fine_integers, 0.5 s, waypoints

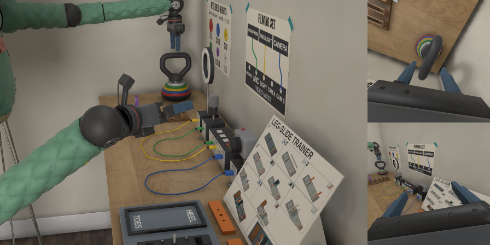R 562 -585 373, 83 56 -7, 55 -77 32, 110. L 913 671 262, 0 -1 -100, -8 100 -1, 62. Base. Camera 292 -1665 738, 26 91 -34, 96 -28 -1
56170,-58516,37332,-19506,-9617,-20023,11000,91324,67088,26243,1244,-31373,91,6181,0,0,0

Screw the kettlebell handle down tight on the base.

56222,-58521,37301,-19500,-9625,-20031,11000,91339,67059,21633,-1311,-31397,-9,6181,-12,3,0
